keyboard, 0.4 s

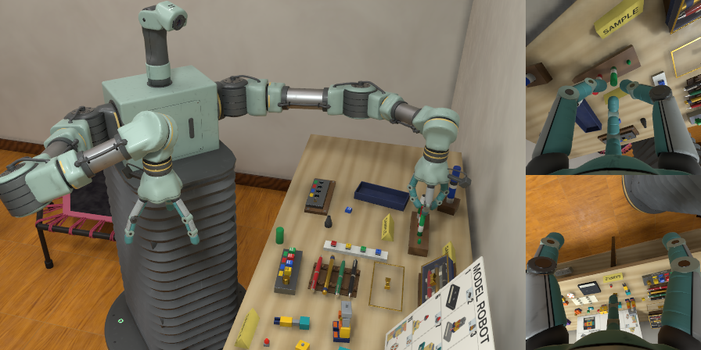R -215 729 957, 0 100 0, 87 0 50, 142, tips 0 -82 147, 71 41 147, -71 41 147. L 437 822 1174, 0 100 0, -25 0 -97, 23, tips 0 20 146, 17 -10 146, -16 -10 147. Base. Camera 944, 0 53 85, 100 -1 0

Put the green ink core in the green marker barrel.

L> a1 f23
